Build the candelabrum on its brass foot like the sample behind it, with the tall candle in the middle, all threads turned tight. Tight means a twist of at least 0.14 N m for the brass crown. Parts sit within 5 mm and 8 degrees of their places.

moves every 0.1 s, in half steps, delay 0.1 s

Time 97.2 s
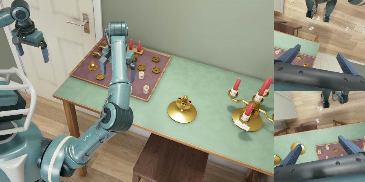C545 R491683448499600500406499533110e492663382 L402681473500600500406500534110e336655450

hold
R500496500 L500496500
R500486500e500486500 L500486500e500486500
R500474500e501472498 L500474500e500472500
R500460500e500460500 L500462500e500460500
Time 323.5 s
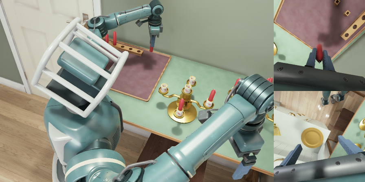C545 R562644339500600501480499598110e506625304 L534715550500600500495500600019e463677531

L572480417498494499500
L574478416500494500500e564470479
L574478416500494500500e568468474
L574478416500494500500e567468469
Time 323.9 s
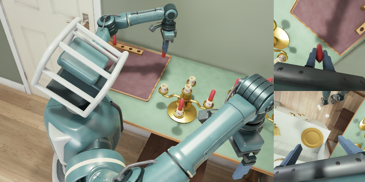C545 R562644339500600501480499598110e506625304 L549710533500600499491501600019e476672528

L572480417498494499500
L572480417498494499500
L574480416498494499500
L571480419500494500500
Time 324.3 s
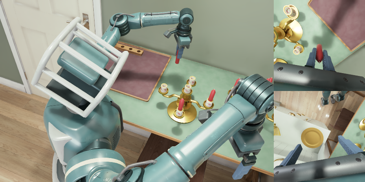C545 R562644339500600501480499598110e506625304 L565706515500600498487502599019e491667521

L567480423500496500500
L554484435500496500500
L538488456
L520494477498498499500
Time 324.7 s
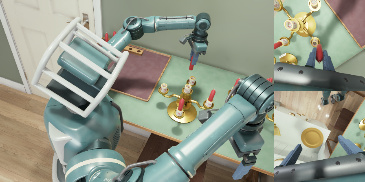C545 R562644339500600501480499598110e506625304 L579702499499600498483502599019e506664510

hold
hold
hold
L500500500
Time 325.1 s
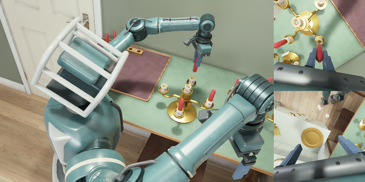C545 R562644339500600501480499598110e506625304 L581702496500600497482503598019e508663507

L500504500e498494499
L502512501
L502526501
L502540501
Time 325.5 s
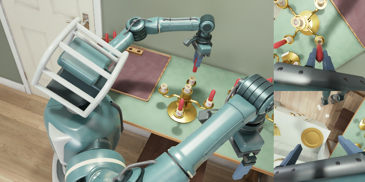C545 R562644339500600501480499598110e506625304 L581702497500600497482503598019e508663507

L499544502
L499536502
L500524500
L501518498
